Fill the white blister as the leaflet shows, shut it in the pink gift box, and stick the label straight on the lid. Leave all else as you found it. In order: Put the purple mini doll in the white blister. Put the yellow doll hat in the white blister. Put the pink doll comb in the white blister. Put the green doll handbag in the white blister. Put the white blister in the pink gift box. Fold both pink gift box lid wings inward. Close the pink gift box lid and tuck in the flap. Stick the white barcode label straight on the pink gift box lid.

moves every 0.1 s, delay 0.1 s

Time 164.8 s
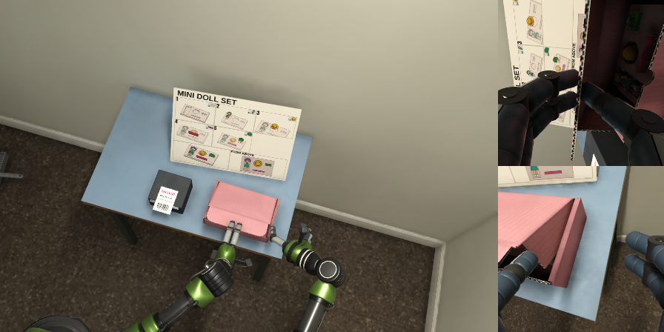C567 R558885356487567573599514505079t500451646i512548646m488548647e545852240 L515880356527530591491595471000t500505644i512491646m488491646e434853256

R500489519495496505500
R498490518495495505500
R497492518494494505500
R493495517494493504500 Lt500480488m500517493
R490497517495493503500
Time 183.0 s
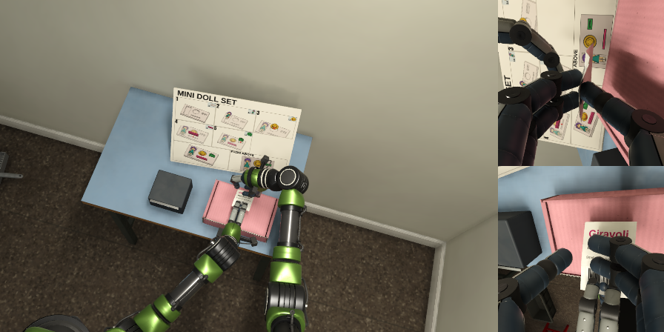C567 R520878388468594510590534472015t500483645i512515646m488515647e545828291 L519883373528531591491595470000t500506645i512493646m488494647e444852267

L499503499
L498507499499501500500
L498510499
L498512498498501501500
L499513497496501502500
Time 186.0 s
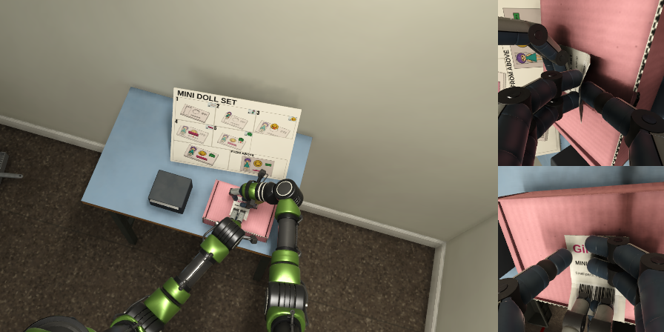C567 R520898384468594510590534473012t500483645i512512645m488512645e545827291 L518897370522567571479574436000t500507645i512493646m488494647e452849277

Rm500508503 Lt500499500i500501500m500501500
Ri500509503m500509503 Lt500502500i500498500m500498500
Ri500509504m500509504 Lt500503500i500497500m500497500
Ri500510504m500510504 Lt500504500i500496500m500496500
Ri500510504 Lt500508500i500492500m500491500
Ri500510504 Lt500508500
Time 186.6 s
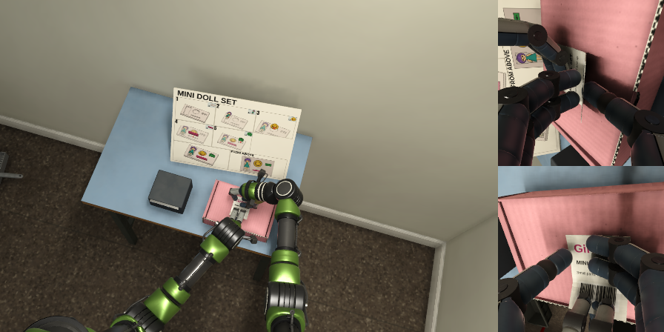C567 R520898384468594510590534473013t500483645i512513646m488513646e545827291 L518897370522567571480574436002t500510645i512491646m488492647e452849277

Ri500511504m500510503 Lt500508500
hold
Ri500511504m500511503 Lt500504500
hold
Ri500512504 L499500498
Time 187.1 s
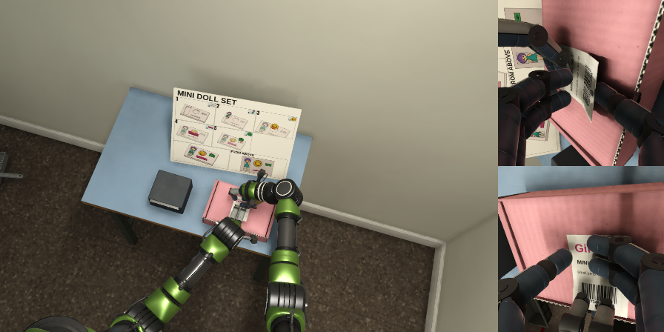C567 R519898385468594510590534473013t500483645i512514646m488514646e545827291 L518896370523567571480574436017t500518645i512484646m488484647e452849277

Rm500511504 L499500497t500502500
Ri500512504 L498500496
Ri500513504m500512504 L498500495
Rm500512503 L498499494t500501501
L497499493
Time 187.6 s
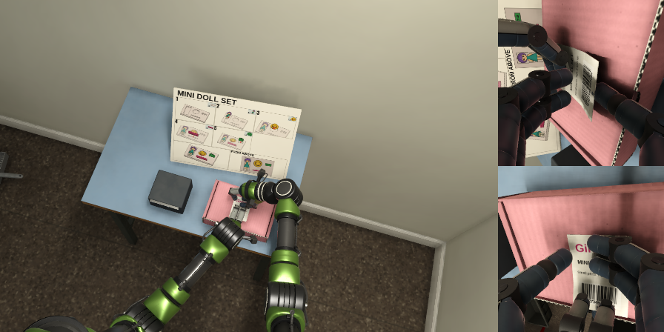C567 R519897385467594510590534473014t500483645i512514646m488514646e545827291 L518896370523567571480575437017t500519645i512484646m488484647e451849277

Rm500513503 L497499492
L496499489t500501500
Ri500514504 L494498483
L493497479t500500499
L491497476
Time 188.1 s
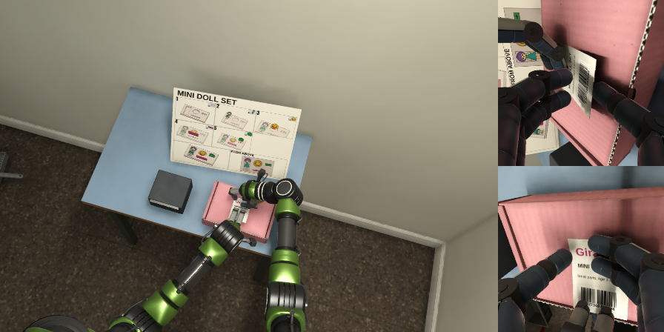C567 R520897385467594510590534473015t500483645i512515647m488517646e545827291 L517896367523567571480575437017t500518646i512484646m488484647e450850275

L492496477
R500507498499500501500 L494498483t500499500
Ri500513503m500509503 L496499489
Rm500509504
hold
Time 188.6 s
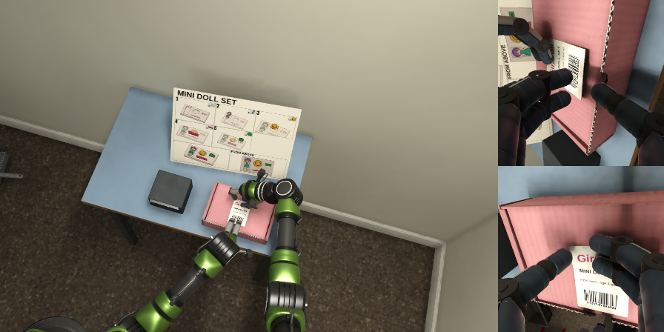C567 R519897385467594510590534473016t500483645i512516647m488517646e545827292 L514895359523567571480574436017t500518645i512484646m488484647e445851269

Rm500509504
Rm500509503
Rm500508503
L500499499
R499506497 L499496496
R499503497 L497492492
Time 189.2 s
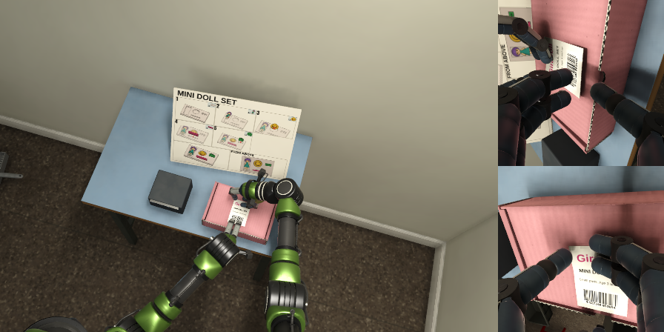C567 R520897385467594510590534473016t500483645i512516647m488517647e546827292 L514895358522567571480574436016t500517645i512484646m488484647e445851268

R499499497i500512503 L494485486499499499500
R499495497m500507503 L491480483498498498500t500504500i500495500m500495499
R496493493 L486479485496493493500t500513500i500487500m500487499
R492493487i500507502m500504501 L481481491492487488500t500521500i500479500m500479500
R484495479i500502501m500498499 L476484499488480483500
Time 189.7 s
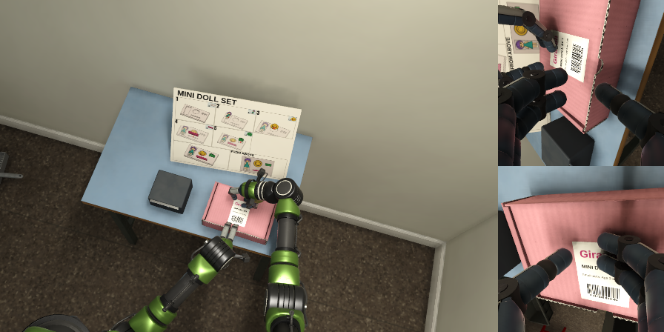C567 R519896384467594510590534473023t500483645i512525649m488523650e545828290 L511888352522568570486573433031t500525645i512477646m488477646e442852265

R479499473i500495498m500494497 L473486504486476480500i500489500
R478503473i500490497m500493497 L471487507485475478500
R482505478i500491497 L470488508484474477500
R489507486 L470488508484474477500
R495508494i500497499 L470489509484474477500
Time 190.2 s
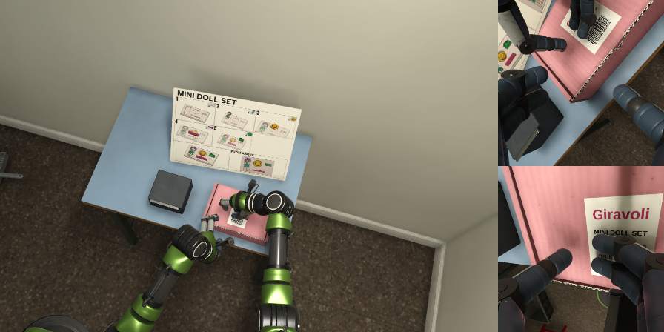C567 R512896374467594510590534473017t500483645i512519647m488517647e542838279 L500883354521574563528558423059t500539645i512463646m488463647e437853262

R499507499500500500500 L471489508485474477500
R501504504i500499500 L471489508485474477500
R503502509 L471488508485474477500
R505502514 L471489508485475478500
R507501519 L476491506488479481500
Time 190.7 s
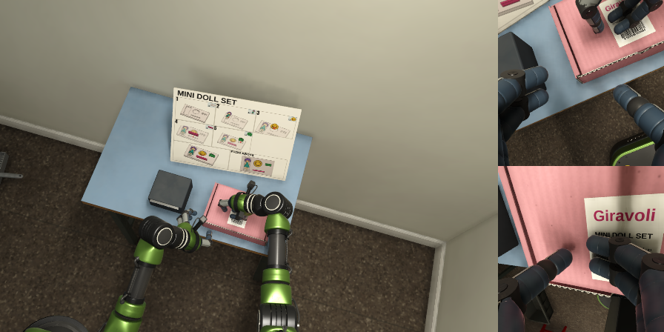C567 R511898375467594510590534473013t500483645i512513645m488514646e541837279 L486878357526580554575519436059t500539645i512463646m488463647e434853259

R508501520i500503502m500502501 L483494505491484486500
R510501517i500504502 L491496502495491492500
R513501511i500505503m500503502 L496498501
R517501503i500506503m500504502
R520501497i500507503
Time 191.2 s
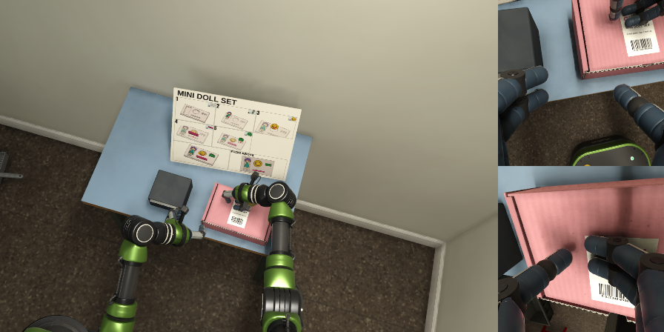C567 R515898382467594510590534473012t500483645i512512645m488513646e543830288 L480876359530580551587499450059t500539645i512463646m488463647e433853257

R520502492i500508503m500505502
R517502488i500509503m500506502
R510502484
R503503480i500510503m500506502
R497503477m500506502
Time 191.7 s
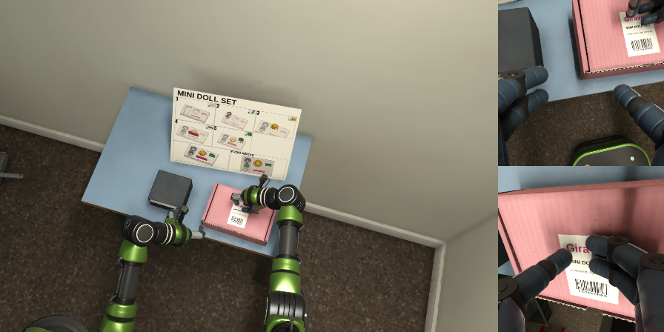C567 R521898379467594510590535473013t500483645i512513646m488514646e546832286 L480876359530580551587500450059t500539645i512463646m488463647e433853256

R494503475i500510502
R493503477
R494503481i500509502m500505501
R496499487
R498493492
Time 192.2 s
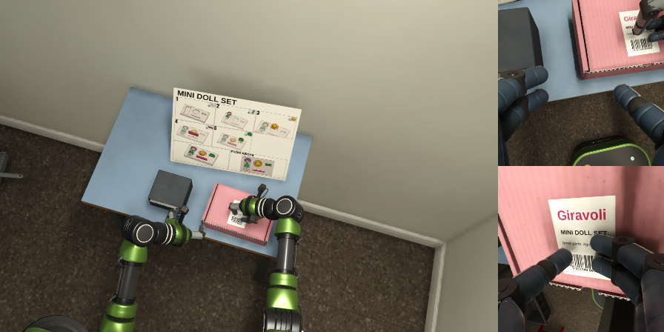C567 R520897371467594510590534473016t500483645i512517647m488517647e544839276 L480876358530580551587500450059t500539645i512463646m488463647e433853257

R499486496i500506502m500502500
R500480498i500503501m500498499
R500480499i500495499m500496499
R500484499i500493498
hold
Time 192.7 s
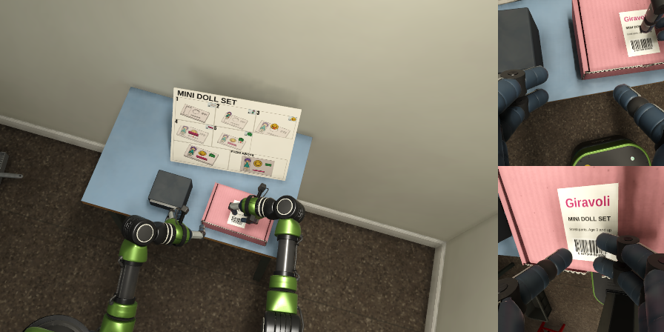C567 R519891370467594510590534473019t500483645i512521648m488518647e544841274 L480876359530580551587500450059t500539645i512463646m488463647e433853257

R500495499
Rm500499500
Ri500499500
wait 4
L500499498
hold
hold
hold
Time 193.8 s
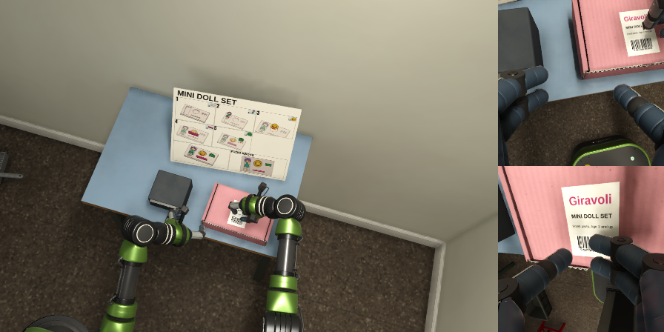C567 R519890370467594510590534473015t500483645i512516647m488516647e544841274 L480876358530580551587500450059t500539645i512463646m488463647e433853256

R503498497502500498500t500495500i500504500m500504500
R508495494505499496500t500487500i500513500m500513500
R517491488510498493500t500480500i500521500m500521500
R526488482514496489500t500482500i500518500m500519500
R535484476518495486500
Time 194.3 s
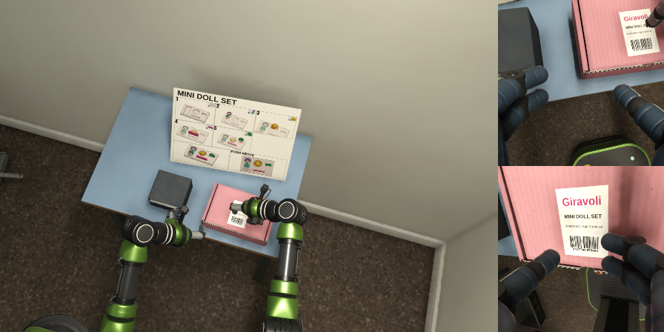C567 R523888368472595516592531477044t500469645i512530647m488530647e544842270 L480876358530580551587500450059t500539645i512463646m488463647e432853256

R541481473522494483500
R544479471524494481500m500502500
R544479471524494481500
R541481473522494482500i500501500
R535484477519495484500
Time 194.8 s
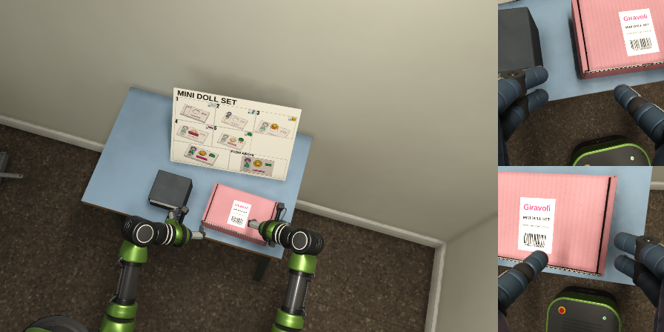C567 R542880358492588547599513493060t500461645i512537647m488538647e544850251 L480876358530580551587500450059t500539645i512463646m488463647e433853256

R526488483514496488500 L500500499
R518492488509498492500
R510496493505499496500
R504498497
hold
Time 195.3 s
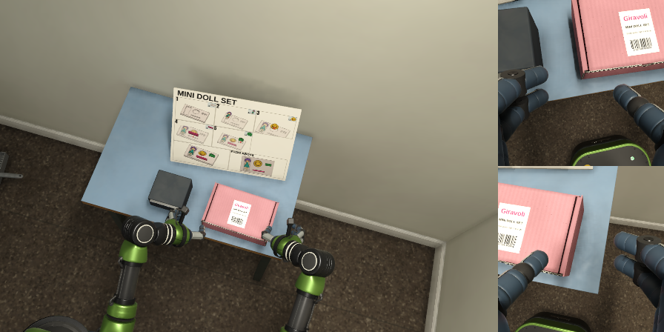C567 R552876353500579561600500499060t500461645i512538647m488538647e543852239 L481876358530580551587500450059t500539645i512463646m488463647e433853256

hold
hold
hold
hold
hold
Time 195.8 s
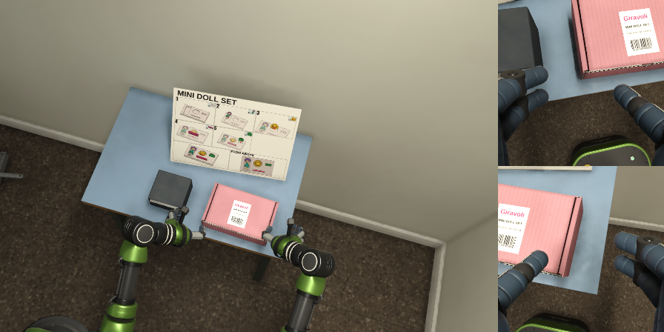C567 R552876353501579561600500499060t500461645i512538647m488538647e543852239 L481876358530580551587500450059t500539645i512463646m488463647e432853256

hold
hold
hold
hold
hold
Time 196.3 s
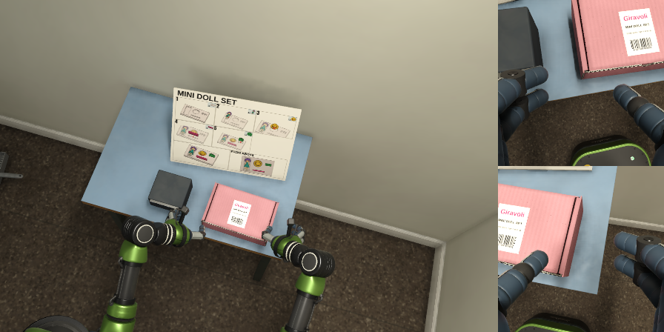C567 R552876353501579561600500499060t500461645i512538647m488538647e543852239 L481876358530580551587500450059t500539645i512463646m488463647e432853256

done
